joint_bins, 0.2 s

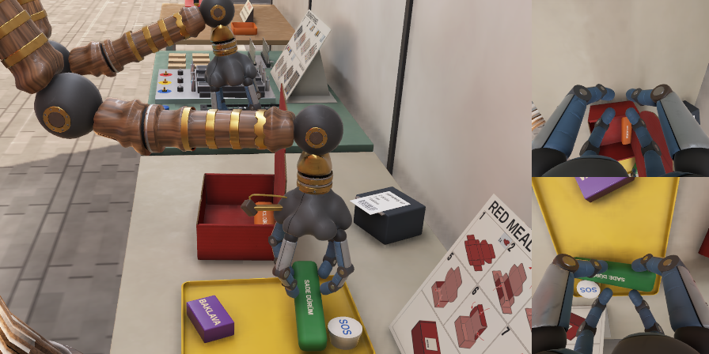R joints -3 26 20 70 -9 -94 -57, 718 -355 79, 1 0 -100, 75 66 0, 65, tips 0 -44 177, 43 -2 178, -3 41 178, -36 1 176. L joints -7 10 6 104 0 -102 -141, 655 216 177, 20 -3 -98, 78 61 15, 36, tips 0 28 179, 28 0 179, 0 -28 179, -28 0 179. Torso joints 563. Base. Camera 486 -1291 705, 14 90 -41, 99 -14 3

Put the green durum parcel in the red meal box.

128 128 127 140 128 115 128 62 128 128 128 128 128 128 128 128 128 127 128 128 128 128 128 128 128 128 128 48 128 128 128 128 128 128 128 128 128 128 128 128 128 128 128 128
